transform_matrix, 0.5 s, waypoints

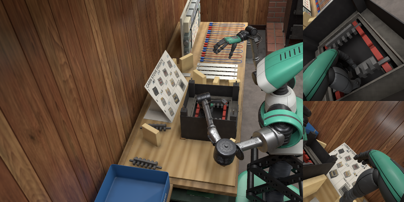R 362 -362 314, 47 33 -82, 68 46 57, 96, tips 15 -12 123, 21 106 124, 4 106 125, -13 107 122, -28 104 102. L 402 21 118, -3 17 -99, 1 99 17, 24, tips 15 -28 124, 21 -68 126, 4 -67 126, -12 -67 121, -27 -69 109. Base. Camera 258 1339 1360, 26 -73 -63, -96 -25 -11
right matrix: -0.568 0.677 0.468 0.362 0.823 0.460 0.334 -0.362 0.011 0.575 -0.818 0.314; gripper: 0.096; thumb: 0.015 -0.012 0.123; index: 0.021 0.106 0.124; middle: 0.004 0.106 0.125; ring: -0.013 0.107 0.122; little: -0.028 0.104 0.102
left matrix: -0.999 0.006 -0.034 0.402 0.000 0.986 0.166 0.021 0.034 0.166 -0.985 0.118; gripper: 0.024; thumb: 0.015 -0.028 0.124; index: 0.021 -0.068 0.126; middle: 0.004 -0.067 0.126; ring: -0.012 -0.067 0.121; little: -0.027 -0.069 0.109
base: 0.000 0.000 0.000

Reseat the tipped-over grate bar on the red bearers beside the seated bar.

left matrix: -0.999 0.006 -0.034 0.402 0.000 0.986 0.166 0.021 0.035 0.166 -0.985 0.118; gripper: 0.015; thumb: 0.015 -0.036 0.124; index: 0.021 -0.065 0.126; middle: 0.004 -0.066 0.125; ring: -0.013 -0.062 0.122; little: -0.027 -0.060 0.109
